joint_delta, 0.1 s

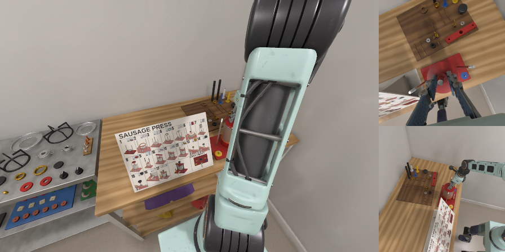R joints 32 20 -13 108 20 42 -50, 432 -317 218, 26 -3 -97, -14 -99 0, 30. Torso joints 430. Base. Camera -4 106 709, 67 -25 -70, -36 -93 0

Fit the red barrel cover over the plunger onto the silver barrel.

R496508497490494510508491 B500500500
